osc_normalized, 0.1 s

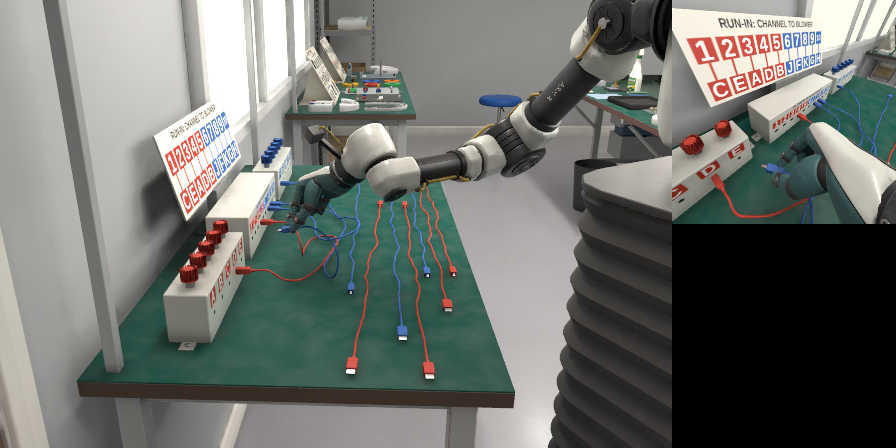R 427 -544 105, 53 -4 -85, -8 -100 0, 1, tips 16 34 125, 16 56 126, 6 45 63, -10 43 56, -22 42 51. Base. Camera 842 461 507, -42 -84 -35, -89 45 -1

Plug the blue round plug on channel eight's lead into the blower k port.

[-0.019, -0.090, 0.010, 0.005, -0.004, -0.117, 1.00, 0.000, 0.000, 0.000, 0.000, 0.000, 0.000, 0.000, 0.000, 0.000, 0.000, 0.000, 0.000, 0.000, 0.000, 0.000, 0.000, 0.000, 0.000]
